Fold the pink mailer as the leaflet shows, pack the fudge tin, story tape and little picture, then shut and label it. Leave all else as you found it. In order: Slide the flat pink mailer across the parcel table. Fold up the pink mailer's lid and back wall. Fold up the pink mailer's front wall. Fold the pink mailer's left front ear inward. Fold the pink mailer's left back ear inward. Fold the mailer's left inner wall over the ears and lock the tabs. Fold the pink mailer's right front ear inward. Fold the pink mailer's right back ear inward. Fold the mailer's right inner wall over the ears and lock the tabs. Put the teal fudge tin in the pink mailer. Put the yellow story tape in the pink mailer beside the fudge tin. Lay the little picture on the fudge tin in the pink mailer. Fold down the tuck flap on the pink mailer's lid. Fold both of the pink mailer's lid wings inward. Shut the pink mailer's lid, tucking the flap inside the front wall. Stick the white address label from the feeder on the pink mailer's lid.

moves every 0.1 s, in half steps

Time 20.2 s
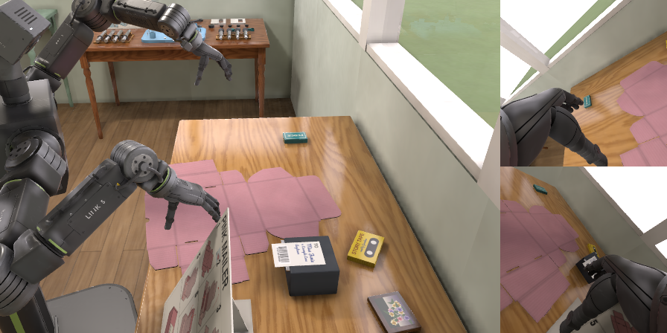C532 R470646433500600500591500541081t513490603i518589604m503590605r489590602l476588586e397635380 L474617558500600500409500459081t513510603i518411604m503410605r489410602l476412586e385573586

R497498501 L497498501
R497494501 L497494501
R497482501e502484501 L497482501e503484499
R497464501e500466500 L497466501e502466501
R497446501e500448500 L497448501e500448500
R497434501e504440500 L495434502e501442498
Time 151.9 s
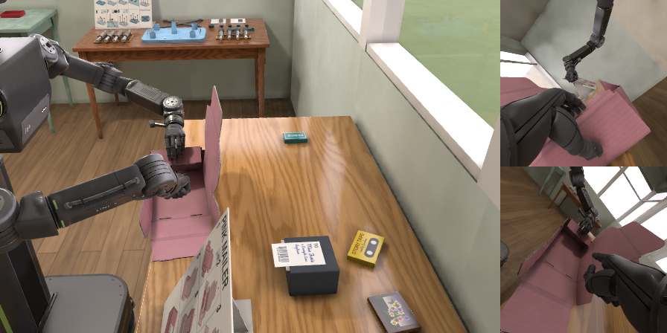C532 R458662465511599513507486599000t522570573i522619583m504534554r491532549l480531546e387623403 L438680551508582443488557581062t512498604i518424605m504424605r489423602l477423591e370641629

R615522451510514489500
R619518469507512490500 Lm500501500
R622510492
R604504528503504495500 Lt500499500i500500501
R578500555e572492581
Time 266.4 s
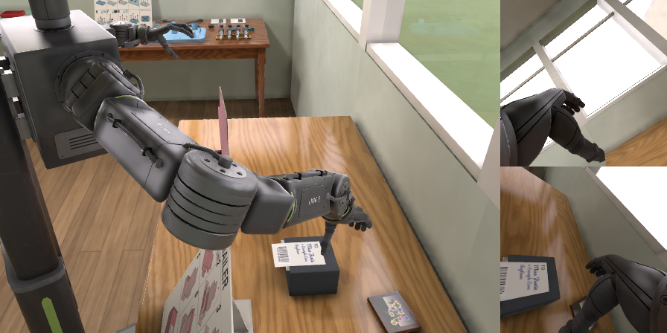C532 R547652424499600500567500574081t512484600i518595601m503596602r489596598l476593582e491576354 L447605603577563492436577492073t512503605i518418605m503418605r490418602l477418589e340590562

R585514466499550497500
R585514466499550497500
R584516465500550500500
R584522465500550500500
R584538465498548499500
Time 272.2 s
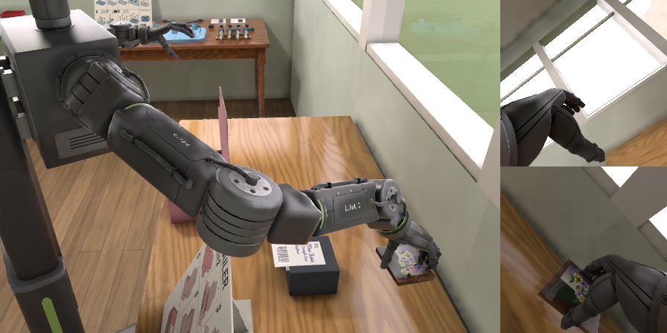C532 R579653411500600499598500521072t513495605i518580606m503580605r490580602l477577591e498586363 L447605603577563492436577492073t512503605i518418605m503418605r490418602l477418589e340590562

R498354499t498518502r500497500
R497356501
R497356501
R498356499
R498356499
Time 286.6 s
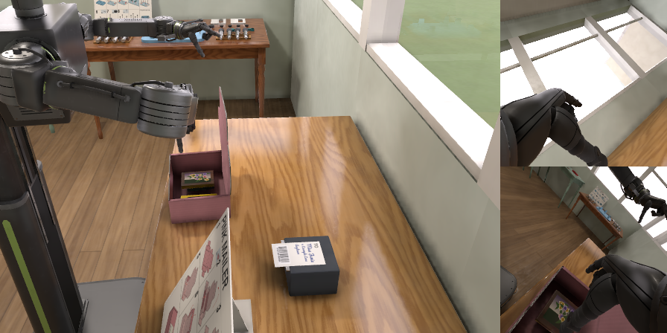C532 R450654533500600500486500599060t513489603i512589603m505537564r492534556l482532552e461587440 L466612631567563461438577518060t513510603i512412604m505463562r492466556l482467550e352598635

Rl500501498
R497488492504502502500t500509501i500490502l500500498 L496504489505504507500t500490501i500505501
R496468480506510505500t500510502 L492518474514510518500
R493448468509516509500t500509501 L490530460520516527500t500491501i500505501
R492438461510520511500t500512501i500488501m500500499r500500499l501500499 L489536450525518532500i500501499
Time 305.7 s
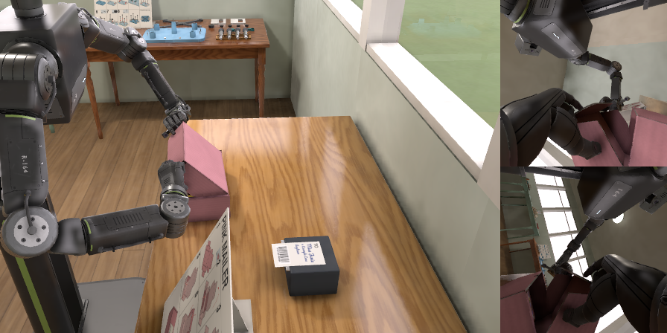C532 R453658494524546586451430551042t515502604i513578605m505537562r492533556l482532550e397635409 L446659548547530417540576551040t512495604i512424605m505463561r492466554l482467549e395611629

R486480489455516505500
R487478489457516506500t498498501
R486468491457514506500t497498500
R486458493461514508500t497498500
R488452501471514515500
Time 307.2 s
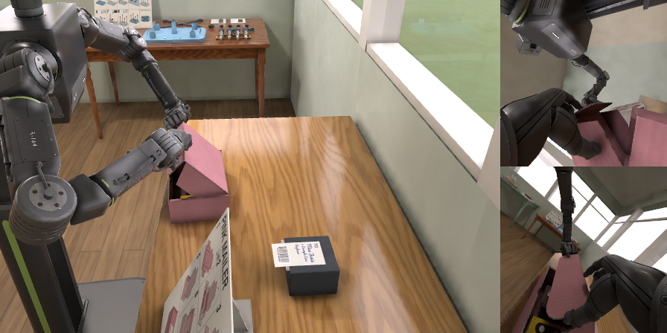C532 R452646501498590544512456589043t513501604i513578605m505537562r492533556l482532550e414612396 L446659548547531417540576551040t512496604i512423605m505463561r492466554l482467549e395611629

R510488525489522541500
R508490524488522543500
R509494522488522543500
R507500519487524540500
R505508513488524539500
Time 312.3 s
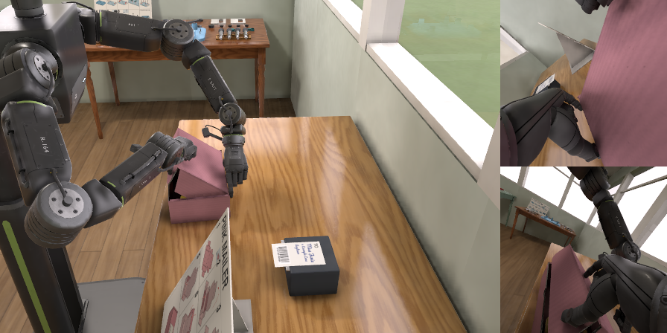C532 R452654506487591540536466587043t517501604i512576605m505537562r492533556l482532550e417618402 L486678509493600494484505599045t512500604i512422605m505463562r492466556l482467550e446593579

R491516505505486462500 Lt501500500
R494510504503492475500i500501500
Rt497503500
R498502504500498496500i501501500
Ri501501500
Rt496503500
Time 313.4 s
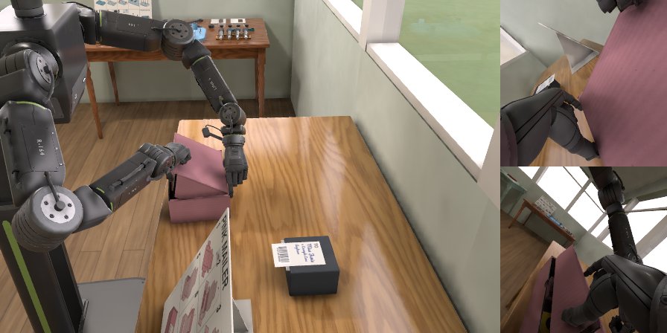C532 R450660506509590543520456588044t517501604i513579606m505537562r492533556l482532550e413619400 L486678509492600494484505599045t512499605i512422605m505463562r492466556l482467550e446593579

R482532500503502479500i501499500
R482534500504506487500
R483534498506508492500t496503500i501498500
R483532498504508495500i500497500
R487522500504506497500t496502500
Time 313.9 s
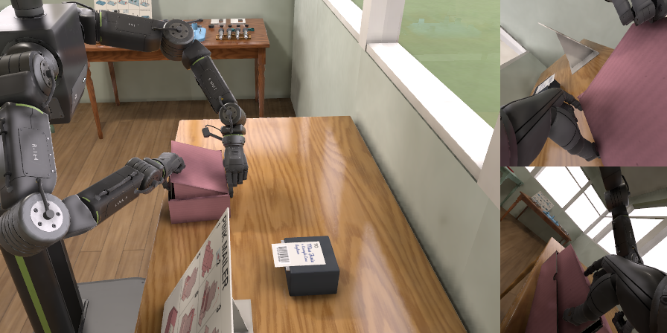C532 R447666505518587545521452585043t515503605i513580605m505537562r492533556l482532550e406622400 L486678509492600494484505599045t512499605i512422605m505463562r492466556l482467550e446593579

R491512500i500496500
Ri500496500
Rt498501500 Lt502500499
Ri500495500
Rt499500499 Lt502500499
hold
Ri501495501 Lt502500500
Rt499500500
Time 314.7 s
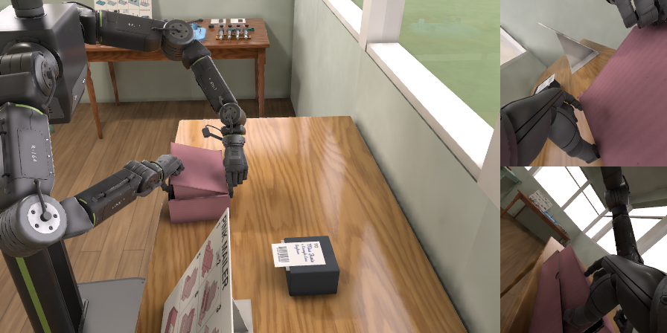C532 R447667505519587546521451585043t514502604i512579605m505537562r492533556l482532550e405623400 L486678509492600494484505599045t513499604i512422605m505463562r492466556l482467550e446593579

L497496501t502499501
Rt500500501i501495501
Lt502498501
Ri501495501
hold
Rt500500499 Lt503499500
R494500504500506500500t500498499i500497501
R488502506500518500500i500498501 Lt503499500
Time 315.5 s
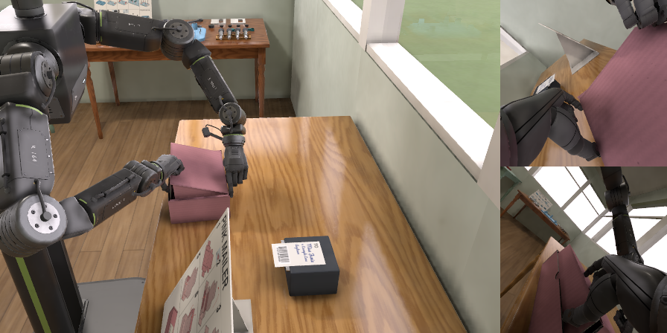C532 R446667505519587546522451584043t515502604i513578605m505537562r492533556l482532550e404623400 L486678509492600494484505599044t513499604i512422605m505463562r492466556l482467550e446593579

R486502506500532500500t499497500
R484504506498540499500t498498501i500499501 L496498500
R486510502498542499500t498498501i501500501
R484520501498538499500i501500500
R484532501498530499500
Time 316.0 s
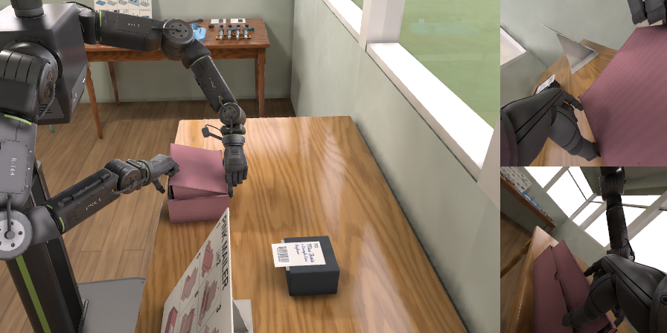C532 R444668506528587541539450577047t513498605i512580606m505537562r492533556l482532550e380636409 L485678509493600494484505599044t513498604i512422605m505463562r492466556l482467550e446593579

R484538501498522499500
R487540500498514499500
R489540499
R493534501
R496528500
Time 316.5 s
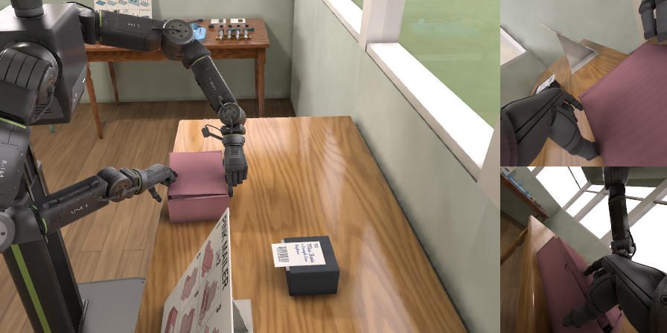C532 R442676506534587537548450572048t513498605i513581605m505537562r492533556l482532550e370639416 L486678509492600494484505599043t514498604i512422605m505463562r492466556l482467550e446593579

R497520501
R498516499
R498512499i499496500
hold
hold
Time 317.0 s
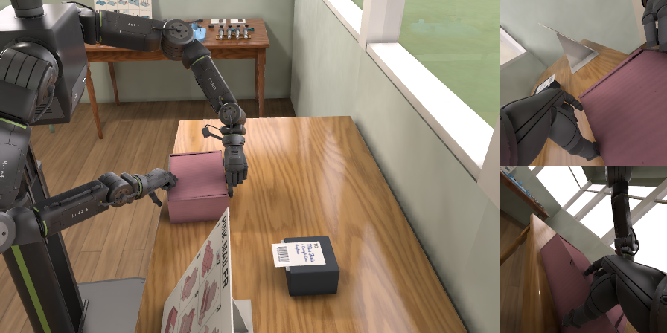C532 R442679506534587537548450572049t513498605i513582605m505537562r492533556l482532550e370639416 L486678509492600494484505599043t514498604i512422605m505463562r492466556l482467550e446593579

Ri500495501 Lt502499499
Ri500494501
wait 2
Ri500493502
L500498500t501494501i500502500
R500484500 L508494502t499492501i500508500
R499466497i500493501 L519484502t499493501i500512500
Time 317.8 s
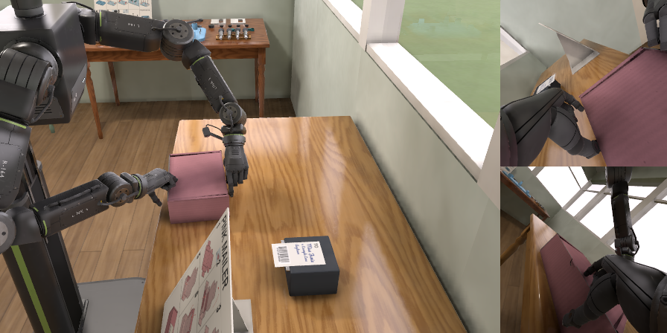C532 R442678506534587537548451572047t513498605i513578606m505537562r492533556l482532550e370639416 L486678509492599493484505599035t514492604i512426605m505463562r492466556l482467550e446593579

R503452488504504497500 L522456504i501512500
R506448474508508493500i500501500 L519424507500498500500t499498500i500505500
R511456459513512486500i500505499 L506402520501498503500t500498500i500504500
R514466447517516484500 L493400539500498504500t500497500
R517472442520518481500 L480416568501498507500t500497500e482444574
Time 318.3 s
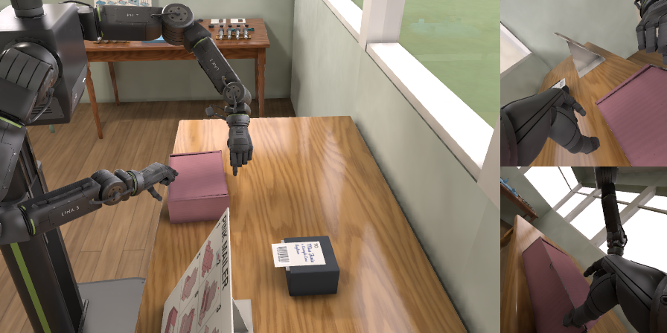C532 R444670500541582540549444566047t513498605i513579606m505537562r492533556l482532550e366635412 L489664512492599494483505598027t513489604i512435605m505463562r492466556l482467550e446583582

R517476442520518481500 L472438591502498510500t500494499i501507499r500500499e472458586
R517476442520518481500 L466454608503498512500t500499500i500500499r500501500
R517476442518518480500 L462460615502498514500t500499500i500499500
R518476440518518480500 L461462617502498514500
R517478442518518480500 L461464612503498512500
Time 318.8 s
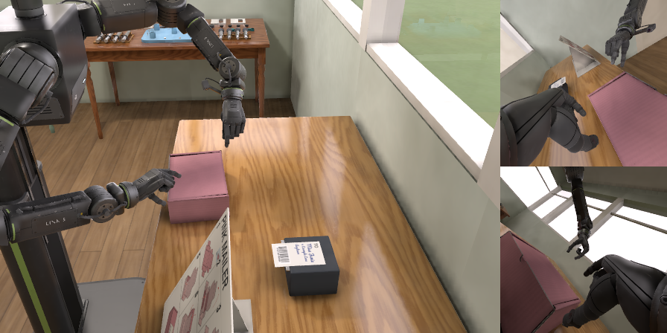C532 R449664486558568545548427549048t513498605i513580605m505537562r492533556l482532550e360629408 L482652535483598495481502598024t513486604i513436605m505463562r492467556l482467550e439574601

R512484457513514486500 L472474582502498510500
R504492478508508493500 L483486545
hold
hold
hold
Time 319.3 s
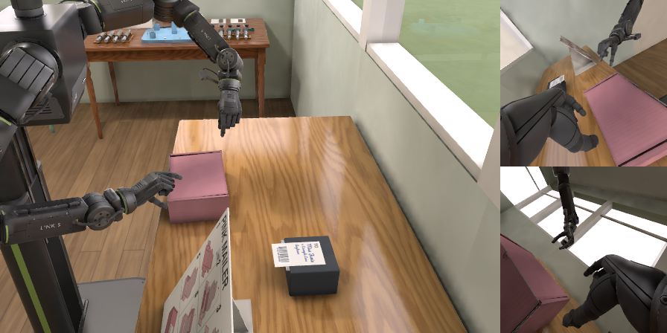C532 R450662482563563545547423543048t513498605i513580605m505537562r492533556l482532550e358627408 L479650543480598495480501598024t513486604i513436605m505463562r492467556l482467550e435572608

hold
R497498501i500501500m500500501
Rt500498500i502503500m500500509
Rt500495499i504506499m499509526
Rt500493499i506507499m499532539
Rt500493499i506506499m500545534
Rm501540519 L497498501
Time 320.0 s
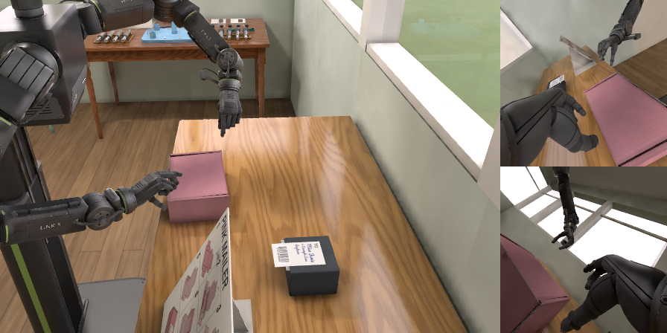C532 R450662482563563545547423543071t513491604i518588604m504561601r492533556l482532550e358627408 L479650543480598496480500598024t513486604i513436605m505463562r492467556l482467550e435572608

Rm501525504
Rm501514499
hold
hold
R518502480500510496500t500504501i500497501m500499500
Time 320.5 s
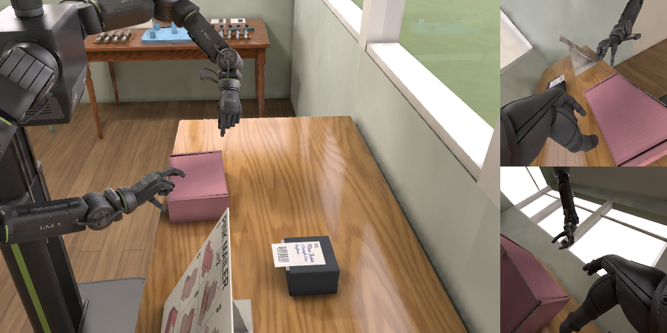C532 R450662482563563545547423543081t513489603i520589604m505590605r492533556l482532550e358627408 L479650543480598495480500598024t513486604i513436605m505463562r492467556l482467550e435571608

R536504462502522492500t500511501i500491501m500492500
R551504445501530489500t500516501i500486501m500487500
R555504442501534489500t500513500i500488500m500488500
R555504440501534489500t500512500i500489500m500488500
R555504440501534489500t500513500i500489500m500488500
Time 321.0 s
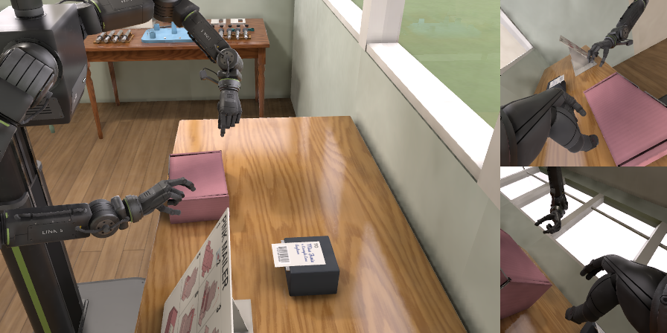C532 R460663472574558533549419534056t513506604i520573605m505575605r492533556l482532550e355632416 L479650543480598495480500598024t513486604i513436605m505463562r492467556l482467550e435571608

R556504438499534488500t500507500i500488500m500488500
R556504438499534488500t500506500i500495500m500489500
R555506440499534488500t500503500i500495500m500495500
R557506441501536489500t500503500m500497500
R557504441502536487500m500499500
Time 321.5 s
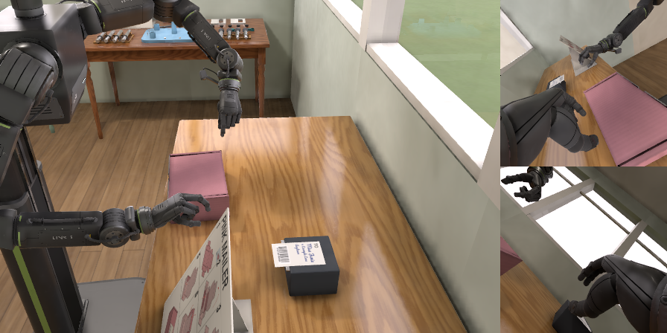C532 R472664459583553516549416523034t513515604i520563606m505562605r492533556l482532550e356641428 L479650543480598496480500598024t513486604i513436605m505463562r492467556l482467550e435571608

R557504441501534489500t501512497i499492498m500493498r500501498l500501498
R557504441501534489500t500502500i500498500m500499500r500501500l501500500
R557504441501534489500t500499500i500501500
R560506440499534488500m500503501r500500501l500500501
R563508444499534488500
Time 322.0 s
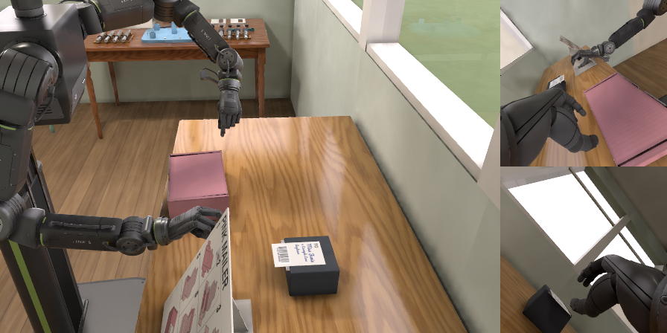C532 R484665446589546495546412511028t513519604i520559605m505560605r492534555l483533550e364649441 L479650543480598496480500598024t513486604i513436605m505463562r492467556l482467550e435571608

R571518454500530491500
R576528466501524494500
R582538482500514496500
R580542494
R557532501
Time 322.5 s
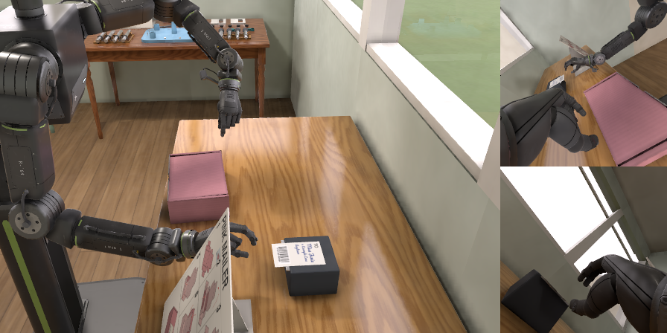C532 R502671438589540480542409503031t513517604i520561605m505561605r492534555l482533550e382654448 L479650543480598495480500598024t513486604i513436605m505463562r492467556l482467550e434571608

hold
hold
hold
hold
hold
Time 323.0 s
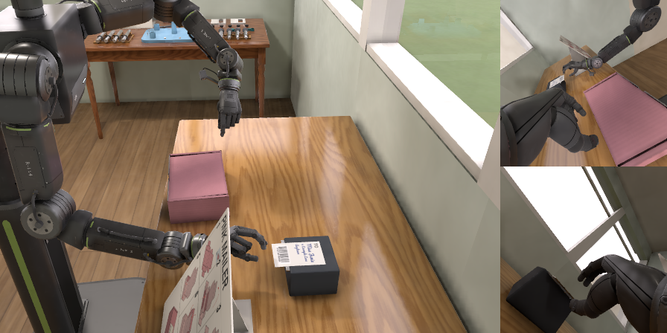C532 R506674438589540480542409503031t513517604i520561605m505561605r492534555l482533550e386654448 L479650543480598495480500598024t513486604i513436605m505463562r492467556l482467550e434571608

R513502500
R526504501
R537506502
R540506504
R541506502
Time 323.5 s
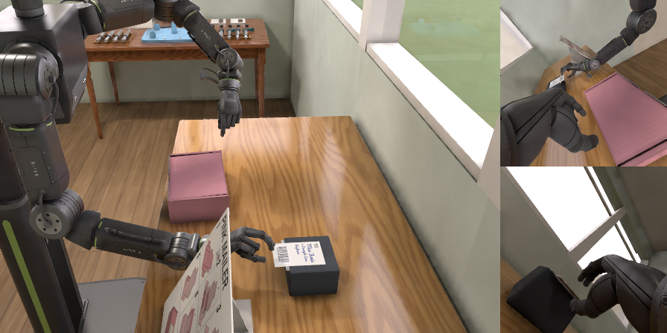C532 R510675438589540480542409503031t513517604i520561605m505561605r492534555l482533550e392654449 L479650543480598495480500598024t513486604i513436605m505463562r492467556l482467550e434571608

R539506503
R526502501
R513500500
hold
R500498500
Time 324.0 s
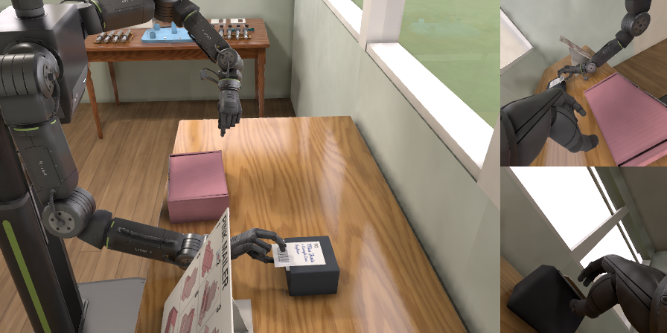C532 R516676438589540480542409503031t513517604i520561605m505561605r492534555l482533550e398653449 L479650543480598495480500598024t513486604i513436605m505463562r492467556l482467550e434571608

hold
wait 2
Rt500502500i500497500m500498500
Rt500505500i500495500m500495500
Ri500495500
Rt500504500i500495500m500495500
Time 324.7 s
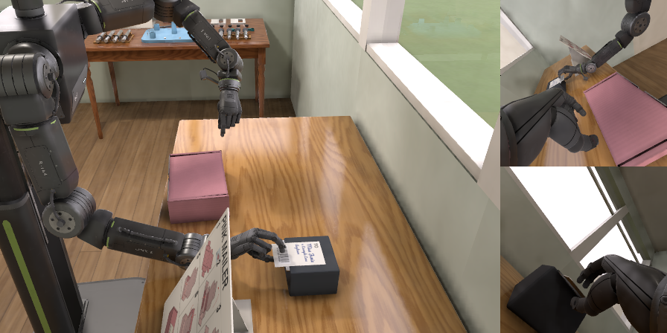C532 R517676439589540480542409503022t513522604i520556605m505556605r492534555l482533550e398653449 L479650543480598495480500598024t513486604i513436605m505463562r492467556l482467550e434571608

Rt500503500i500495500m500495500
Rt500503500i500495500m500495500
Rt500503500i500495500m500495500
Rt500503500i500495500m500495500
Rt500503500i500495500m500495500
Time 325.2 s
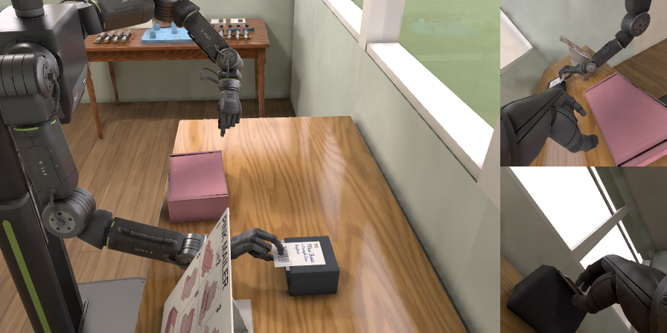C532 R517676439589540480542409503011t513525604i520549606m505549605r492534555l482533550e398653449 L479650543480598495480500598024t513486604i513436605m505463562r492467556l482467550e434571608

Rt500504500i500494500m500495500
Rt499504500i500494500m500495500
Rt499504500i500495500m500495500
Rt500504500i499499499m500496500
Rt500504500i499499499
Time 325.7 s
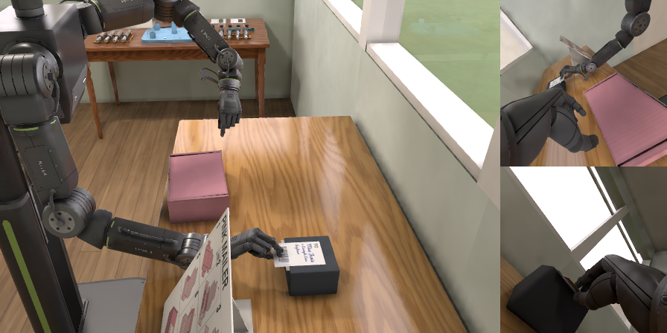C532 R516676439589540480542409503001t512530604i521544606m505543606r492534555l482533550e398653449 L479650543480598495480500598024t513486604i513436605m505463562r492467556l482467550e434571608

Rt500501499i499496498m500499499
Rt501506498i499494498m500497498r500500499l500500499
Rt501511496i499493498m499495497r500500497l501500498
Rt502513496
Rl501500498
Ri498493497r500500498l501500498
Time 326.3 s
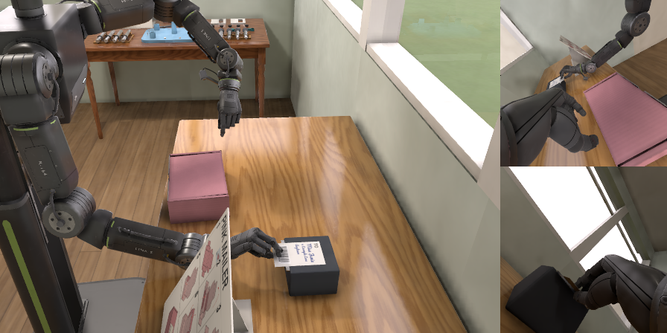C532 R516675439589540480541409503000t513531604i521543606m505542605r492534553l483533548e398653449 L479650543480598495480500598024t513486604i513436605m505463562r492467556l482467550e434571608

Rt501511496i497492497r500500498
Rt501510496r500500498l500500498
Rr500500498l500500498
hold
Rr499500498l500500498
R494492499
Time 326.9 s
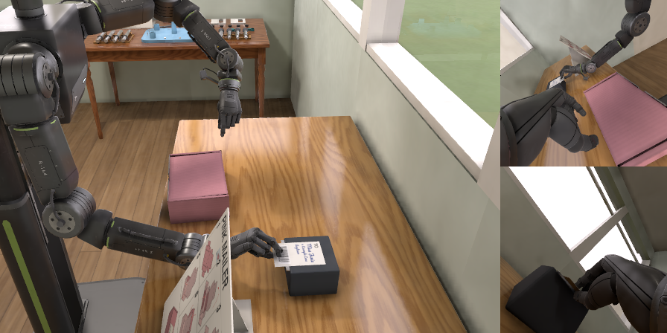C532 R517675439589540480541409503000t513532604i520543606m505542605r492534550l483533545e398653449 L479650543480598495480500598024t513486604i513436605m505463562r492467556l482467550e434571608

R489474499
R483456498t500510497r500501499l500501499
R476442499
R471430500
R472416498
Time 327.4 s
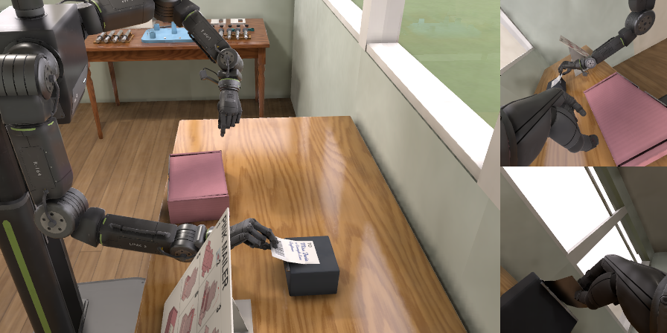C532 R513667438589541480542409503000t512532604i520541605m505542605r492535548l482534543e392654450 L479650543480598495480500598024t513486604i513436605m505463562r492467556l482467550e434571608

R472404498i499495498m500495498r500501499l500501499
R470396497
R472410498
R481442498
hold
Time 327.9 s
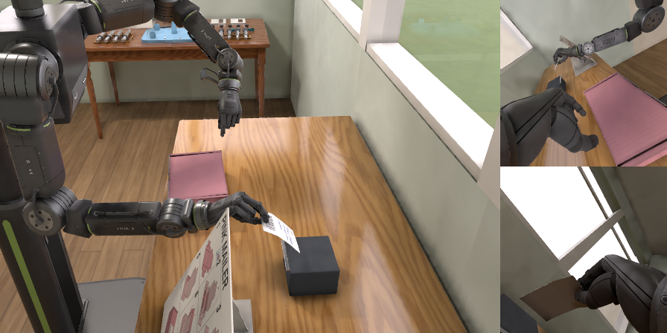C532 R508649438589541480542409503000t512532604i520541605m505542605r492536547l482535543e385655453 L479650543480598495480500598024t513486604i513436605m505463562r492467556l482467550e434571608

hold
hold
hold
hold
hold
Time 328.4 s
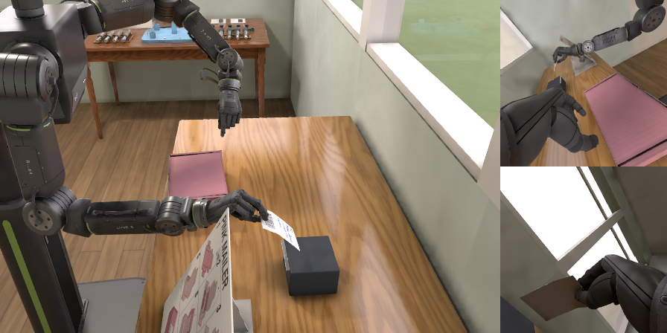C532 R508648438589540480542409503000t512532604i520541605m505542605r492536547l482535543e385655453 L479650543480598495480500598024t513486604i513436605m505463562r492467556l482467550e434571608

B498503499
B491512494
B482525488
B474537483
B469544480
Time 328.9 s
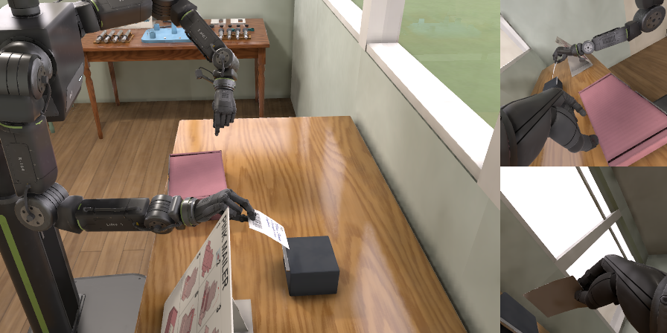C532 R499649441588541477542409502000t512532604i520541605m505542605r492536547l482535543e375655460 L473650547479598496483500599024t513486604i513436605m505463562r492467556l482467550e429571614

B467547479
Ri498496498m500494496r500501500 B469545479
B474538482
B481528487
R503504495 B490515493
